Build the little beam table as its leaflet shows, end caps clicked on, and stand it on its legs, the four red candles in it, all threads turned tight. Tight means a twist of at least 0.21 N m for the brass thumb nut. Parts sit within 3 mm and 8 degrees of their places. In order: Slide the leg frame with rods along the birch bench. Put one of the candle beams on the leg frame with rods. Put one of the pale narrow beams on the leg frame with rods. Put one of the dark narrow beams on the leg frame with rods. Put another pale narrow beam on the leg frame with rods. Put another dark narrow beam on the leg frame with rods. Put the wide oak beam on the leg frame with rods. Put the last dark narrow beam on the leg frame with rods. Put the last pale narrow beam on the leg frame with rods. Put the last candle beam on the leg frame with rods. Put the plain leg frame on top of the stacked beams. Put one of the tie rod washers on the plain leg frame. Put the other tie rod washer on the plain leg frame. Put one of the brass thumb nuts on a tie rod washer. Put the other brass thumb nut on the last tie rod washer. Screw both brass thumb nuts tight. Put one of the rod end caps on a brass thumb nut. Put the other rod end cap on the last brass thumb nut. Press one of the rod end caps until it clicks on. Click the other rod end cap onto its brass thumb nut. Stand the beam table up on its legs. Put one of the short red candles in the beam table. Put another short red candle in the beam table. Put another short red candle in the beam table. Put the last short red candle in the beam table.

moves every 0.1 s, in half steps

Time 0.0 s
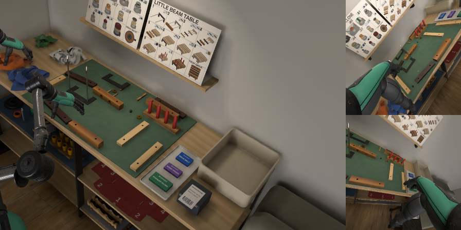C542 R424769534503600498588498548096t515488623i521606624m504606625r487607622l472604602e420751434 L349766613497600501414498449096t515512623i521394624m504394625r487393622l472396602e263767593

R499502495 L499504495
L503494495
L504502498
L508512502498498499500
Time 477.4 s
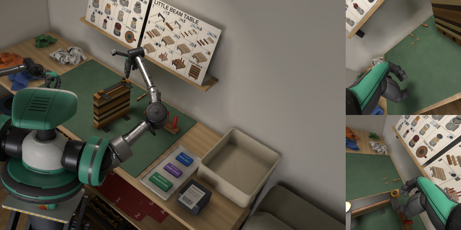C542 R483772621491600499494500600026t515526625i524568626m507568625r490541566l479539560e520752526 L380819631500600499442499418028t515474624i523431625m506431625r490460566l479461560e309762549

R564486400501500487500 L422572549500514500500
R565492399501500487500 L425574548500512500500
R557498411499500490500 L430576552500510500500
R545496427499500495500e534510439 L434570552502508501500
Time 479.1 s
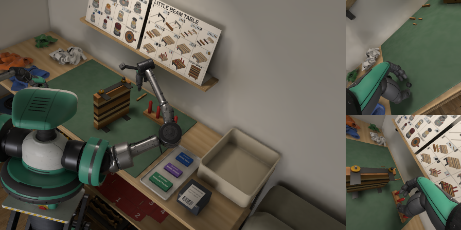C542 R499770597500600500495500600026t515526625i524568626m507568625r490541566l479539560e535755503 L357845648500600500435500424029t515475624i523431626m506431625r490460566l479461560e313776555

L502524501502500501500
L500524500
L501522498e503500502
L500514500
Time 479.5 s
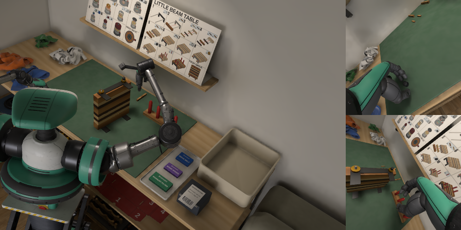C542 R499770597500600500495500600026t515526625i524568626m507568625r490541566l479539560e535755503 L357850648500600500435500424029t515475624i523431626m506431625r490460566l479461560e313778556

L500506500
L500504500
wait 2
Lt500496500i500505500m500505500
hold
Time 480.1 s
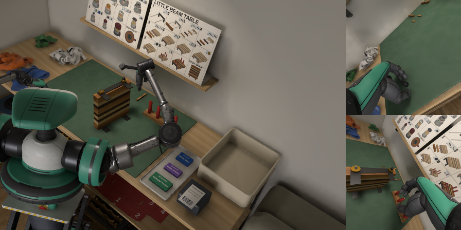C542 R499770597500600500495500600026t515526625i524568626m507568625r490541566l479539560e535755503 L357850649500600500435500424029t515475624i523431626m506432625r490460566l479461560e314777556

Lt500495500i500506500
Lt500496500i500507499m500505500
Lt500497500i500507499m500505500
Lt500497500i500507499m500505500
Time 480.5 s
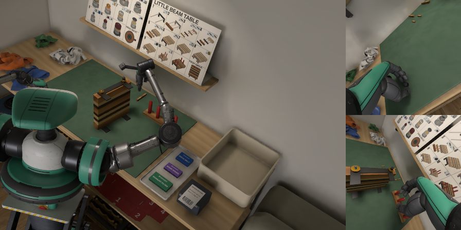C542 R499770597500600500495500600026t515526625i524568626m507568625r490541566l479539560e535755503 L358850649500600501435501424017t515470624i524437626m506438625r490460566l479461560e314777556

Lt500497500i500506500m500505500
Lt500497500i500504500m500505500
Lt500497500i500505500m500505500
Lt500496500i500506500m500505500
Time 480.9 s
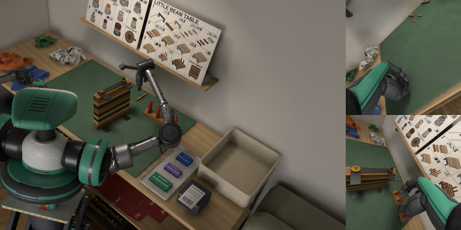C542 R499770597500600500495500600026t515526625i524568626m507568625r490541566l479539560e535755503 L357850649500600500435500424010t515468624i524443626m506444626r490460566l479461560e314777556

Lt500501500i500506500m500500499
Lt500495499i499501499m500502499
Lt501490497i499502498m499503498r500500498l500499498
Lt501486496i499503498m499505498r500500497l501500497
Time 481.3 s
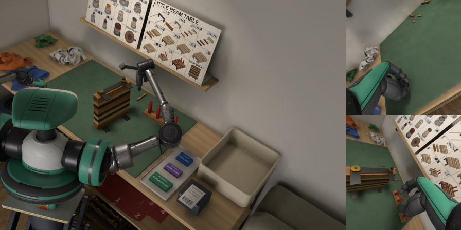C542 R499770597500600500495500600026t515526625i524568626m507568625r490541566l479539560e535755503 L357850649500600500435500424009t515468625i524445626m506445625r490460566l479461559e314777556

Li499504498
Li499505498m500505498r500500497l501499497
Lr500500497l501500497
L500500500
